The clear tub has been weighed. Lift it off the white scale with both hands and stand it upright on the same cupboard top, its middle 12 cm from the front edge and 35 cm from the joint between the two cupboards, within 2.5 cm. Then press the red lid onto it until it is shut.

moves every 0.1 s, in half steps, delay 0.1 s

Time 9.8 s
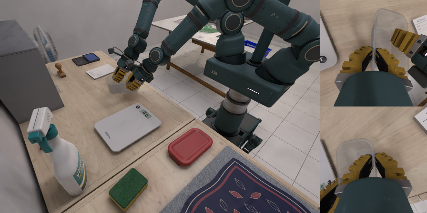C541 R449610429446577467467517593001e508511492 L467610414432573498480483597002e563518418

R502518502 L500520500
hold
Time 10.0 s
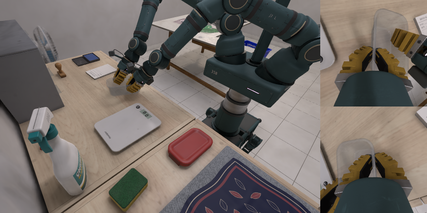C541 R449612429446577467467517593001e508512492 L467612414431573499480483596002e563519419

hold
hold
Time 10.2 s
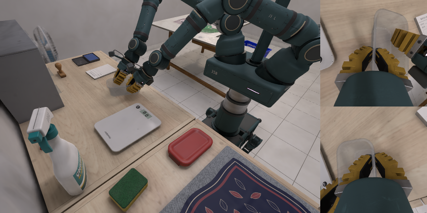C541 R449613429446577467467517593001e508513492 L467612414431573498480483596002e563519419

hold
R500500500500500500518 L500500500498500500518
hold
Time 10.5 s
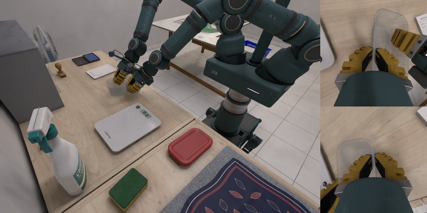C541 R449613429446577467467517593001e508513492 L467612414431573498480483596002e563519419

hold
hold
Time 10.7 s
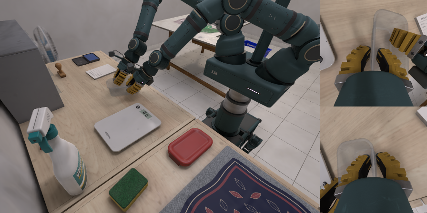C541 R449613429446577467467517593024e508513492 L467612414432573498480484597025e563519419

hold
hold
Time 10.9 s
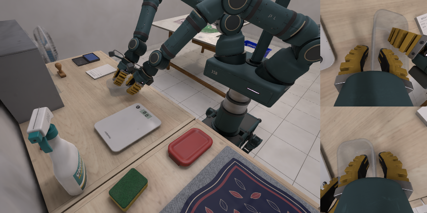C541 R449613429446577467467517593026e508513492 L467612414432573498480484597026e563520420

R508484503 L506482500
R514464505 L516464499
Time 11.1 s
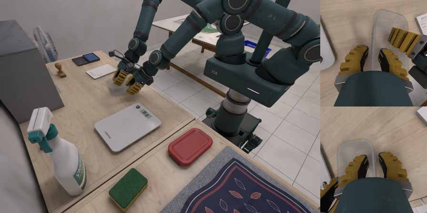C541 R449613429446577467467517593026e508513492 L467612414432573498480484597026e563520420

R522444504500498502500 L526444498502498502500
R526438498502494502503 L537440493504494502500
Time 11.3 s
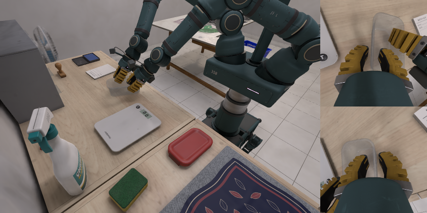C541 R450608429446577467467517593026e509510493 L469607414431573498480484597026e564516420

R524448476504488506500 L546448477510486503500
R522462451507482509508 L555464464516480503504
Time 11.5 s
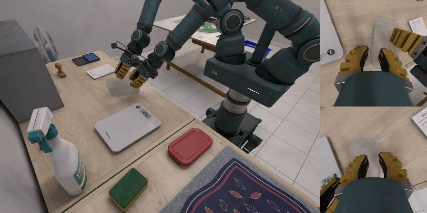C541 R453601429446577466464516592026e513504493 L473601413431572497477482596026e568510421

R523476431509476511500 L562480450520474503500
R522480421509472513513 L566486445522470504507
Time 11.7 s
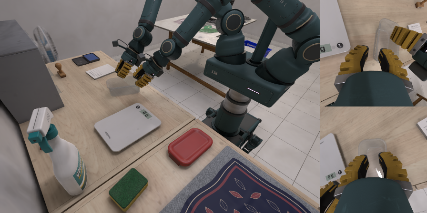C541 R456598423446576464457512589029e514501491 L480598409430571496470475592026e571504423

R520486419509470515500 L568490443524468506500e523470510
R518490415509470515504 L566494443524468506500e519476511
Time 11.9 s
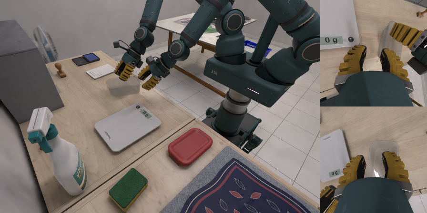C541 R458596415446574461447507585040e514500486 L487596403429570494460467586034e574500424

R520492413509470515500 L566498441524468506500e515482513
R520492415509470513503 L564496444524468506504e514482503
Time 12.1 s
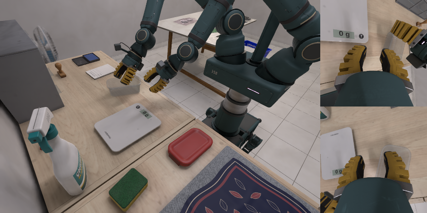C541 R460595406447573457438501579046e514500482 L494596397428569492452459578034e576497425

R520492413509468515500 L566496445524468506500e515480487
R522492415509470515504 L562496446524470504500e513480483
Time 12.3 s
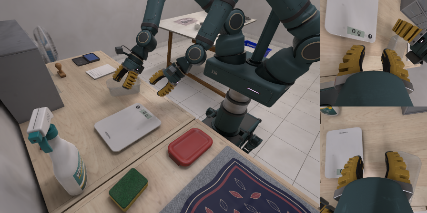C541 R462594397448572454430495571050e513501476 L501595391428568490445451567040e578495426

R524494412509470515500 L560498442524468504500e511484483
R527494410509470513504 L558498446524468506504e507488488
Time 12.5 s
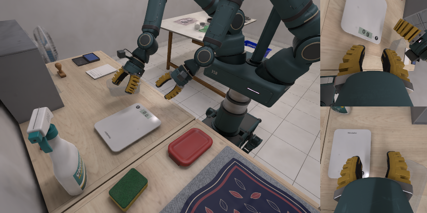C541 R465594388449570450423489563055e513501471 L507595385428568488438445556040e579493424

R531496408509470515500 L558500448524468506500e507488480
R533496408509470515504 L554498452524468506500
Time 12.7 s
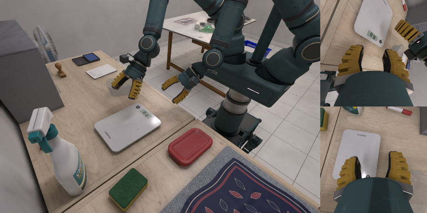C541 R468593378452570447417483553061e514502464 L514595380428567485434439544045e580492423

R535500410509470515500 L549498453524468506500e511484465
R539500407509470515504 L549498453524468506504e508488474
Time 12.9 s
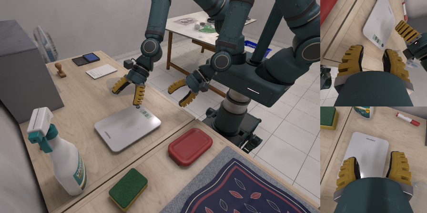C541 R471593369454569444413477544066e515503457 L519595375428567482431434531046e581490420

R541502405509470513500 L547500453524468504500e506490472
R541500405509470513504 L543500457524468506500
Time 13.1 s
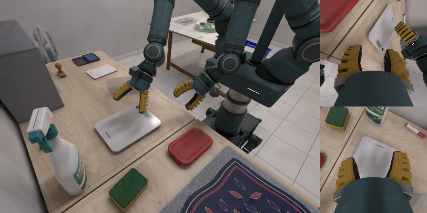C541 R476593359456569442410471533071e517504449 L525594370429567480430431517051e582489417

R543502403509470515500 L543500457524468506500
R545504403509470515504 L543500457524468506504
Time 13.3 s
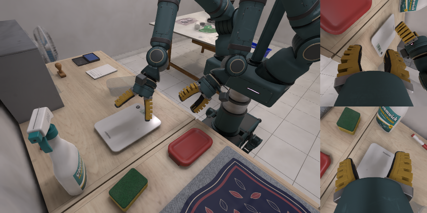C541 R480593349460569439409466522076e520504441 L529594366430568477430428502051e583487413

R545504405509470515500 L543500459524470506500e510490467
R545504405509470515504 L541502459524468506500e508494473
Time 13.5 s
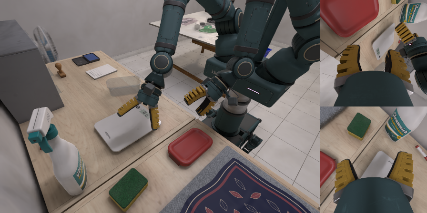C541 R485594339463569437409460511080e524506432 L534594361431568475432427488056e585486408

R543506409509472513500 L539506461524468504500e510494467
R540508415509472513500 L537506463524470506503
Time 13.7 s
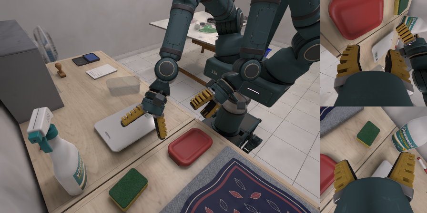C541 R489594329466569436410455500084e531507423 L538595357433569473436428474056e586485405

R535512426509472513500 L532510468522472506500
R528518444507474513503 L526516474520472503500
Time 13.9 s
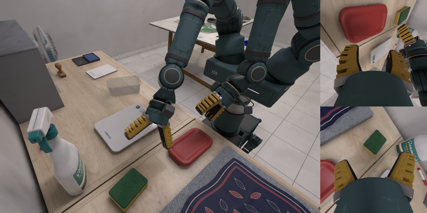C541 R494595320470570435413452489084e539510413 L542595353434570472441429461061e587484400

R516530467507476513500 L513530485518474503500e481518485
R507540484505480510500 L505540492518478503500e466532500
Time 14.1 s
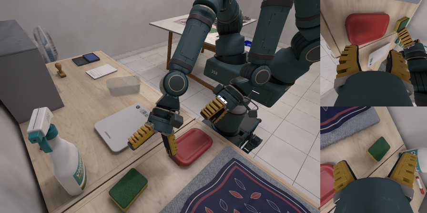C541 R497597315473570434417448479087e544513408 L544597351436571471447431451061e588484396

R502538496505484508500 L500536496514482503500
R500526500504488504500 L500524498508488503500
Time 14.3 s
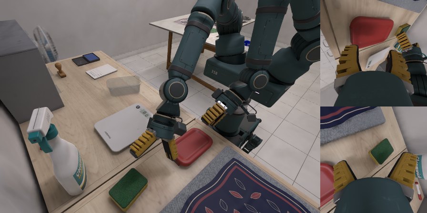C541 R497602314475570434421446473087e543517406 L545602350437572470451434443061e584488396

R502512500 L502512500504494502500
hold
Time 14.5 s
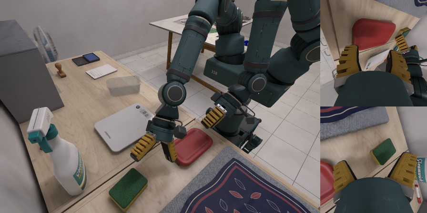C541 R497604314476571434423445469087e542519406 L545604350438572470454435440061e583490395

hold
R500500500500500502500
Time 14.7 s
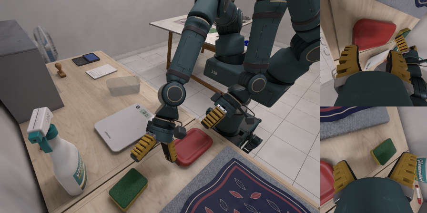C541 R497604314476571434422445469087e541520406 L545604350437572470455435439061e582490395

L500500500
hold
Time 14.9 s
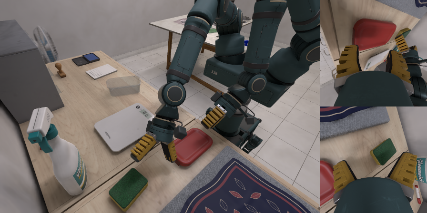C541 R497604314476571434423444469087e541520407 L545604350437572470455435439061e582490395

R500502502 L498502500
R500512502 L498514498
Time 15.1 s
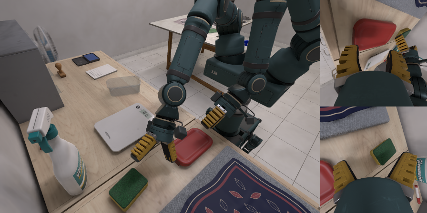C541 R497604314476571434423444469087e541520407 L545604350437572470455435439061e582490395

R502526502 L496526498
R504536502 L496534496
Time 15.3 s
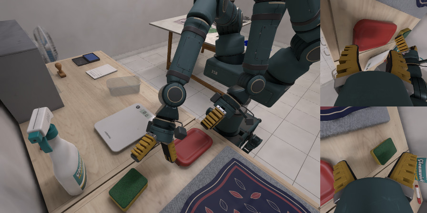C541 R497606314476571434423444469087e540520407 L544606350437572470455435439061e581491395

R504536502 L494534496
R506526504 L494526496
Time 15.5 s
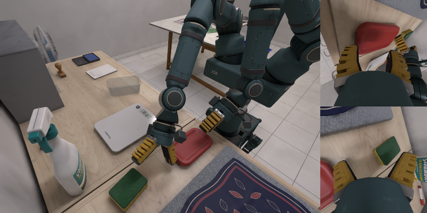C541 R498610314476571434423444469087e539523407 L544609349438572470455435439061e579494394

R508516507 L492518493
R509506509 L491506491
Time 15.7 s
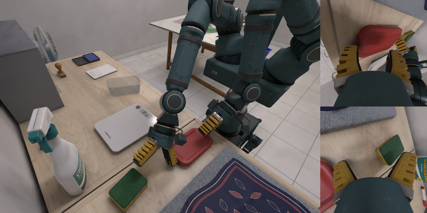C541 R498612315476571434423444469087e537525408 L543612349438572470455435439061e577497393

R511502509 L491502491
hold
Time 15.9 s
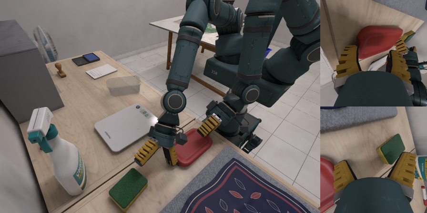C541 R499612316475571434423444469085e535525409 L543613348438572470454435439062e576498392

hold
hold
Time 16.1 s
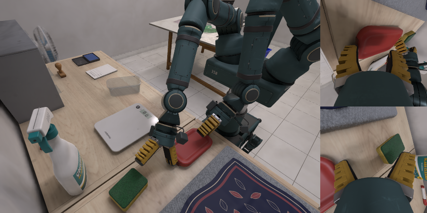C541 R499612316475570433423443469085e534524410 L542613348438573470454436439062e576498392

R506486504 L494484496
R504468506 L492464497e517472513
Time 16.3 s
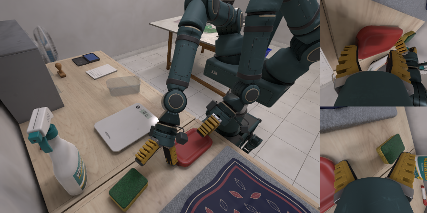C541 R499612316475570433423443469085e534524410 L542612348438573470454436439062e576498392

R499446510 L488444503
R495442520 L485438511
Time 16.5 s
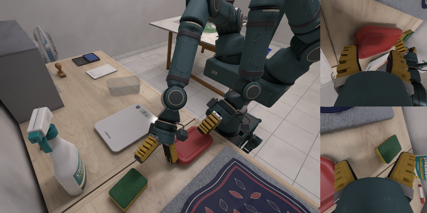C541 R499608316475570433423443469085e535522410 L542608348438573470454436439063e578495393

R482450533502504496500 L474446522500504500500
R466464550502506496500 L462458533500506500500
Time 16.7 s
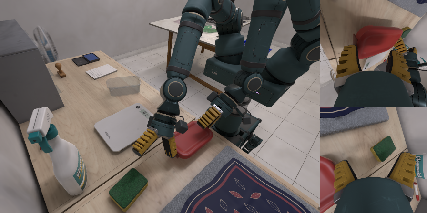C541 R497602318475570433423443469085e537517411 L541602350438573470454436439063e582490394

R455474563502508496500 L451468547500508500500
R444478576502510496500 L444470556500508502507e504490554
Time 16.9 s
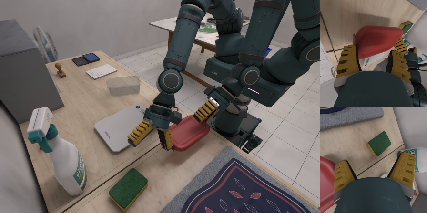C541 R493598323473570434422444471085e536513414 L537598354438573472452437440063e586486397

R442482580502510494500 L442474560500510502500e497498564
R440484584502510494500 L439476562500510500500
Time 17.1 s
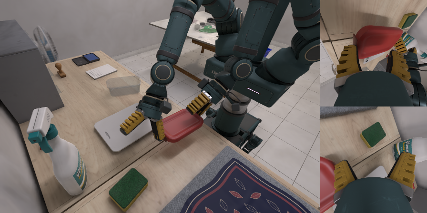C541 R487596331471571436421444474085e532509419 L532596360437574475449437441063e586485401

R440488584502510496500 L437480562500510500500
R440490584502510496500 L437482562500510500500
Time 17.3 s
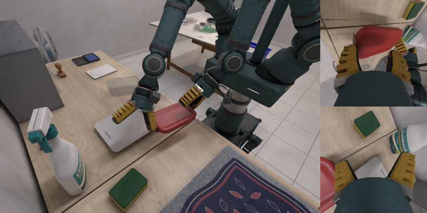C541 R480594339470571437419445477085e529507425 L526594367437574477447438443063e587484407

R440490582502510496500 L437484562500510502500
R440490582502510496500 L437484562500510502500
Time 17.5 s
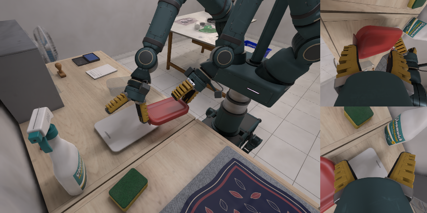C541 R473593348468572438418446480085e525505431 L520592373437575480444438445064e587484409

R440492584502510494500 L437484564500512500500
R440494586502510494500 L437486564500512500500
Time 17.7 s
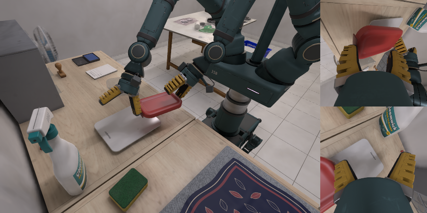C541 R464592358466572440417447483085e522504438 L512590381437575483441439447063e586484412

R440494586502510496500 L437486562500510502500
R442494584502510496500 L437488562500510502500
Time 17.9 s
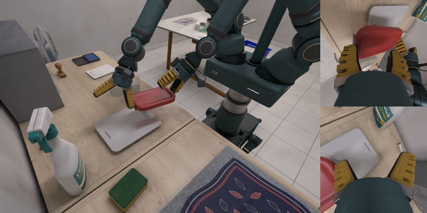C541 R459591364465573441416447485085e521503441 L508589386436576485439439449064e586485413

R442496584502510496500 L437490564500510502500
R444498580502510496500 L440492560502510500500
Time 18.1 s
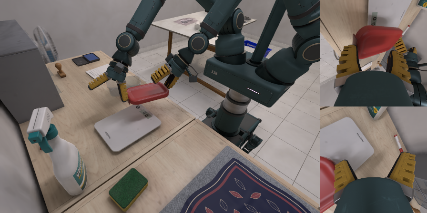C541 R453591373463573443416448488084e519503445 L502588393436576488437439451064e585486414

R444500582502510496500 L438494560502510500500
R444500580500510496500 L440496558500510502500
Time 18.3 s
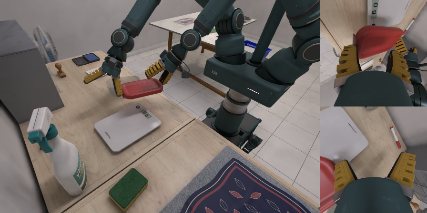C541 R446590381461574445415448491085e518503449 L496588399436577491435440453064e583487415

R444502582500510496500 L440498560500510502500
R444504582500510496500 L439498562500510502500
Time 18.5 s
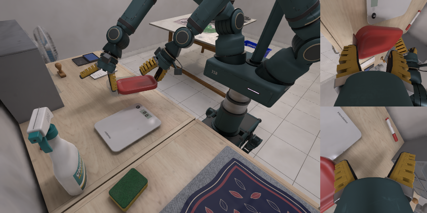C541 R440590389459574446415448494085e516503452 L490588405436577493433440455064e581490415

R446506582502510496500 L437500562500510502500
R448508576502510496500 L442502558500510502500
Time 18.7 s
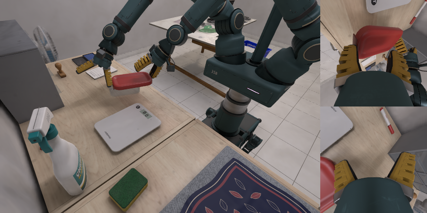C541 R433591397458574447414449497085e514505455 L484588412437577495431441458064e579492415

R455508567500510498500 L448504548500508502500
R466508556500508498500 L457504539500506504500
